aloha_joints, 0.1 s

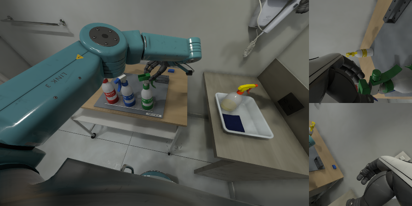R joints -19 126 48 91 122 -57 2, 517 -299 1339, 19 8 -98, 88 42 20, 47, tips 15 15 125, 21 77 125, 4 78 125. L joints 103 -7 -111 54 66 -114 67, 544 125 1077, -36 62 -70, -86 -51 -1, 41, tips 15 -19 124, 21 -75 126, 4 -75 126. Torso joints 348. Base. Camera 128 15 1398, 61 12 -78, 20 -98 0
[1.800, -0.126, -1.941, 0.942, 1.158, -1.997, 1.176, 0.42, 0.015, -0.019, 0.124, 0.021, -0.075, 0.126, 0.004, -0.075, 0.126, -0.326, 2.191, 0.846, 1.582, 2.122, -1.002, 0.043, 0.49, 0.015, 0.015, 0.125, 0.021, 0.077, 0.125, 0.004, 0.078, 0.125, 0.348, 0.000, 0.000, 0.000]

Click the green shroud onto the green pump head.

[1.800, -0.123, -1.941, 0.946, 1.158, -1.997, 1.177, 0.36, 0.015, -0.024, 0.124, 0.021, -0.069, 0.126, 0.004, -0.069, 0.126, -0.326, 2.191, 0.846, 1.581, 2.122, -1.002, 0.043, 0.49, 0.015, 0.015, 0.125, 0.021, 0.077, 0.125, 0.004, 0.078, 0.125, 0.348, 0.000, 0.000, 0.000]
